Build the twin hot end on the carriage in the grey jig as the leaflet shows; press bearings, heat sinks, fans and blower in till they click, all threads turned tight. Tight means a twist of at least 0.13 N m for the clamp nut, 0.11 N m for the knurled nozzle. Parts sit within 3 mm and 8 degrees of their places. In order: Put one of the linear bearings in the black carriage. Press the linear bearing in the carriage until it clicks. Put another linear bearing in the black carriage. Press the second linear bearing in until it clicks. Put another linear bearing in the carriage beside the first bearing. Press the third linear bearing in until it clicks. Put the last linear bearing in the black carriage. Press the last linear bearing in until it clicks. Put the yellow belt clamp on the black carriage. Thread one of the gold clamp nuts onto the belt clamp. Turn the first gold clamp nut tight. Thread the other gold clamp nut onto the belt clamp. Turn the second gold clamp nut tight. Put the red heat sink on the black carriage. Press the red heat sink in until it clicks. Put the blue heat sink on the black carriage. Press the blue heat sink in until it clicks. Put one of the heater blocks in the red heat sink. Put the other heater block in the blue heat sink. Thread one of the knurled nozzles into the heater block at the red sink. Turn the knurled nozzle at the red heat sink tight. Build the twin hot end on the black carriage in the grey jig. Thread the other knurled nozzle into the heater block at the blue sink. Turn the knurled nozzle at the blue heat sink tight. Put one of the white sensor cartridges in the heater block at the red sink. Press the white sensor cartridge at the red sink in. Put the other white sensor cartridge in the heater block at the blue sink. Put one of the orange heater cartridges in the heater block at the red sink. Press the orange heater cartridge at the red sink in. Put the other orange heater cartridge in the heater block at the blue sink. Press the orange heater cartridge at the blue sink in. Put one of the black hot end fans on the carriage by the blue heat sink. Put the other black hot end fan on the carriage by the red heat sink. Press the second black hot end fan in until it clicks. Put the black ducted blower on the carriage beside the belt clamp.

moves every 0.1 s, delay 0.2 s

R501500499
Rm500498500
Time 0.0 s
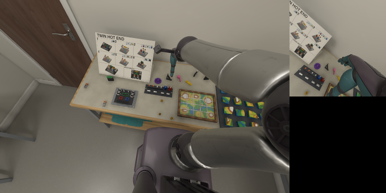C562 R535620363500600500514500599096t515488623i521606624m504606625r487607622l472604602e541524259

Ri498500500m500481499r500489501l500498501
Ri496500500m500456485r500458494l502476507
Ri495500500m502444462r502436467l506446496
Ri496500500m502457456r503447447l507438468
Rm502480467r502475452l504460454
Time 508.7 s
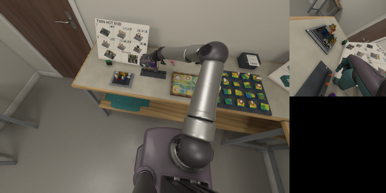C562 R502683415499595532401494516008t515531624i516563626m506543574r490540566l479540559e566582336

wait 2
R501505499
R501511499
R501514499
R500512499
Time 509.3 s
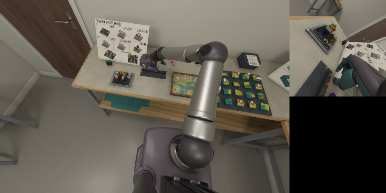C562 R502684415499595532401494516008t515531624i516563626m506543574r490540566l479540559e566582337

R500507499
hold
hold
hold
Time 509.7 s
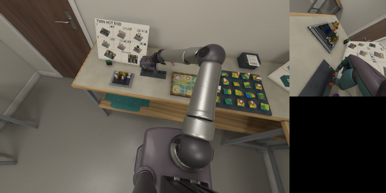C562 R502688415499595532401494516008t515531624i516563626m506543574r490540566l479540559e566586338

Rt499504500i500494500
hold
Rt500504500i501493499
Rt500504500i501493499
Rt501504500i501494500
Rt500501500i500499500
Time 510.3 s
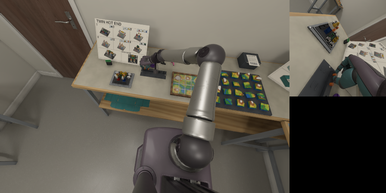C562 R502688415499595532401494516001t515534624i516558626m506543574r490540566l479540559e566586338

Rt501505498i501495497m500500499r500500499l500500499
Rt501509497i502490495m500500497r500500497l500500497
Rt502511496i502490495l501500497
Rt501512496i501489496m500500497r500500497
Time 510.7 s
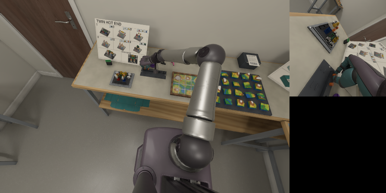C562 R502688415499595532401494516000t515535625i516555627m506543574r490540566l479540559e566586338

Ri501489496m500500497r500500497l501501498
Rt501511497m500500497l500500498
Rm500500497r500500497l500500498
Rm500500497r500500497l500500498
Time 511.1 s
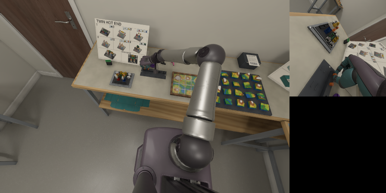C562 R502688415499595532401494516000t515537624i516555625m506543570r490540562l479540556e566586338

R501497499
R501492499m500500497r500501498l500501498
R501487499
R501482499
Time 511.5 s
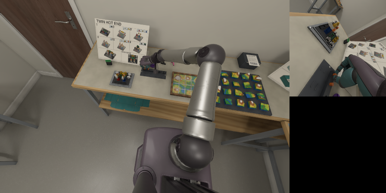C562 R502688415499595532401494516000t514536624i516555625m506544567r491540559l479540553e566586338

R498479498m500501498r499501499l500501499
R494475496499500500500
R484472492
R470471485498500501500r500501499l500500499
